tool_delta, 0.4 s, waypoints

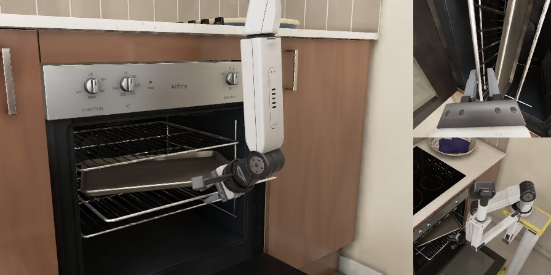R 2 307 835, -58 55 60, -38 -83 40, 19. Camera 306, 0 21 98, 100 0 0

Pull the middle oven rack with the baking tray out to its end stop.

R511455430503500499481
